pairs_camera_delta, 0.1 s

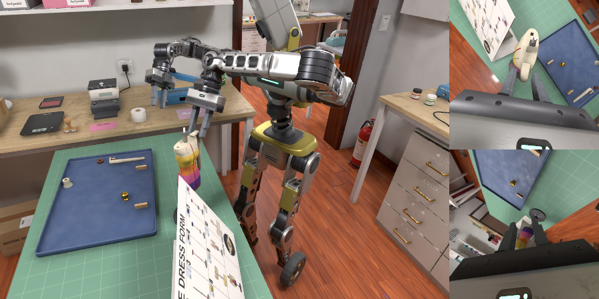R -251 -173 1078, -7 99 -11, 57 13 81, 32. L -84 -54 860, -27 95 13, -84 -30 45, 31. Base. Camera 751, 0 -83 -56

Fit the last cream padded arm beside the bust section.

L: position x=+0 y=+0 z=+0 rotation rx=+0.1 ry=+0.0 rz=+0.0 | base forward=+0 left=+0 turn_left=+0.0
